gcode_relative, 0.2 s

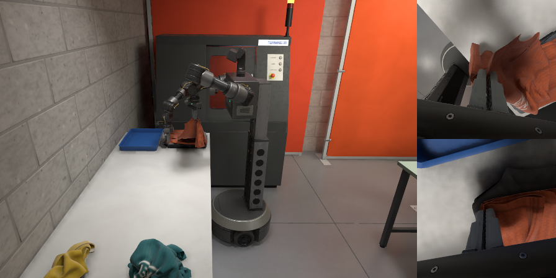R 597 -37 60, -1 1 -100, -9 -100 -1, 2. L 393 124 300, 0 0 -100, 57 -82 0, 4. Base. Camera 477 2022 934, -9 -92 -39, -100 9 1

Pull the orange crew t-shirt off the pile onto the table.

T1 G91 G1 X-1.0 Y1.1 Z11.7 A-0.6 B-0.3 C0.1 S0.0
T2 G91 G1 X0.0 Y0.0 Z0.0 A0.0 B0.0 C0.0 S0.2
